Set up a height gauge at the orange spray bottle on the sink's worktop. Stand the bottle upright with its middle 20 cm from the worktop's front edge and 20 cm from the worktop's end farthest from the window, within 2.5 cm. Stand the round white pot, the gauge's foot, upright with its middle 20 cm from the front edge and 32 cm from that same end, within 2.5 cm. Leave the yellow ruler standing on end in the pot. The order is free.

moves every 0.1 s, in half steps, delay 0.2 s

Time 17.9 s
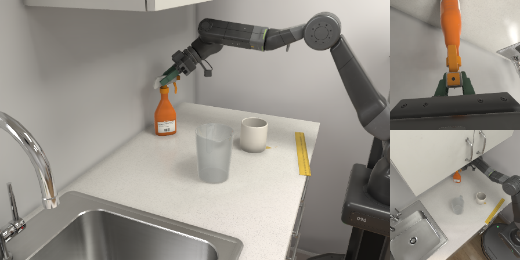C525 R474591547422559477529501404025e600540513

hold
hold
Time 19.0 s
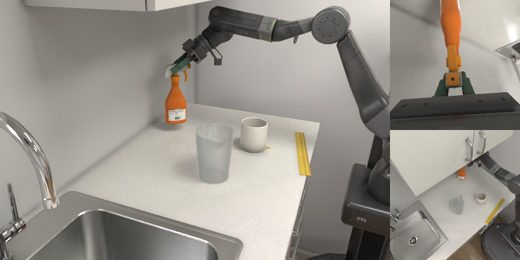C525 R486582557423559477528500404024e606536515

R600504521500494500500
R601506509500494500500
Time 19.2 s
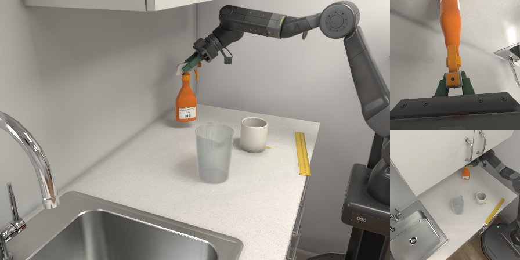C525 R496583562423559477529501404024e612533517

R603506499500494500500
R602506490500492500500
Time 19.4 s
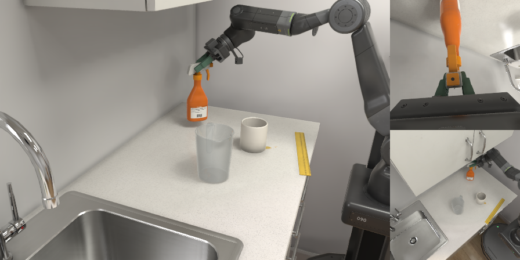C525 R507583564423559475531501405024e619529517

R601504483501492498500
R601500474501492498500
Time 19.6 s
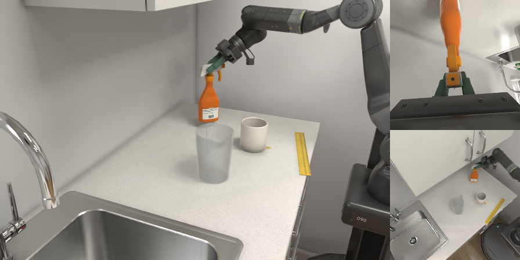C525 R518584564423558473533500406024e626526515

R599496467500494500500
R599494462500494500500
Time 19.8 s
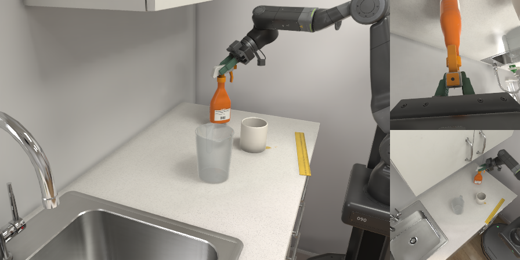C525 R529585562425559471536500407024e633522513

R594492458500492500500
R588490457500492500500
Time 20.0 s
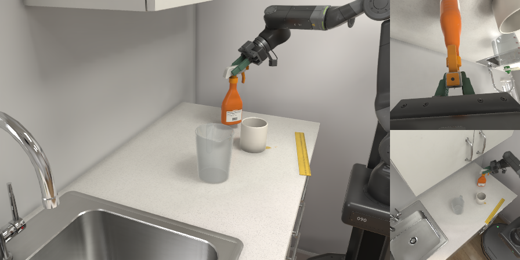C525 R543585557425559469538500408024e643518507

R577490457500494500500
R560496463502496501500
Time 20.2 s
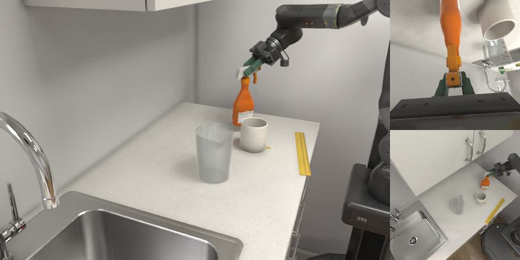C525 R552584553426559467541500409024e649516502

R543506471500496500500
R525514482
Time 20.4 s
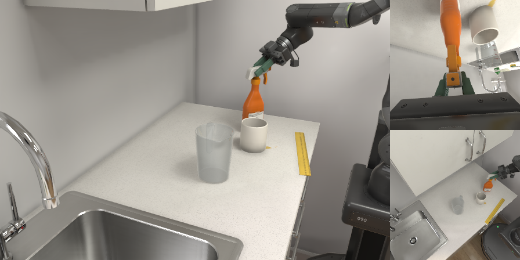C525 R558583550426559466542500409024e652515499

R509518493
hold
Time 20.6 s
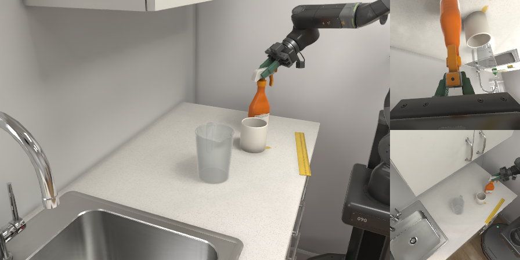C525 R562585547427559465543500410024e655515496

hold
R502498496
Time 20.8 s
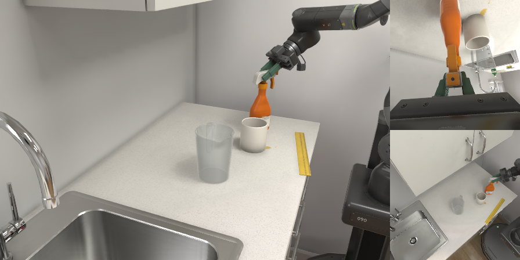C525 R562587547427559465543500410024e655515497

R502498496
hold
hold
